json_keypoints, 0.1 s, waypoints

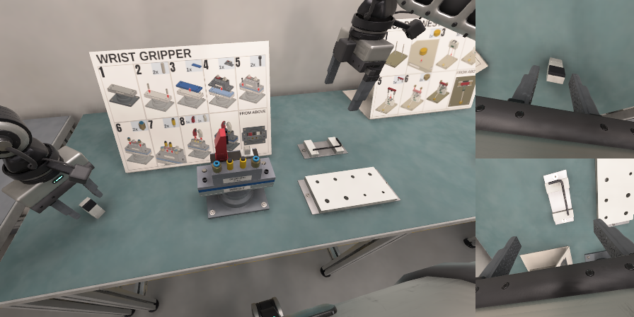R 478 -362 1050, 0 0 -100, -100 7 0, 110. L 391 263 916, 0 0 -100, -78 63 0, 46. Base. Head -13 50. Camera 115 -18 1307, 63 -15 -76, -23 -97 0
{"right": {"points": [478.5, -361.6, 1170.5, 543.2, -366.6, 1050.4, 413.5, -357.3, 1050.6]}, "left": {"points": [390.6, 262.9, 1036.4, 365.0, 283.6, 916.4, 416.3, 242.1, 916.4]}, "base": [0.0, 0.0, 0.000], "head": [-0.231, 0.868]}

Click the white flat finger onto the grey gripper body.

{"right": {"points": [478.5, -361.7, 1171.1, 543.4, -367.3, 1051.2, 413.9, -356.4, 1051.0]}, "left": {"points": [390.5, 262.8, 1031.4, 364.9, 283.6, 911.4, 416.3, 242.2, 911.4]}, "base": [0.0, 0.1, 0.000], "head": [-0.225, 0.866]}
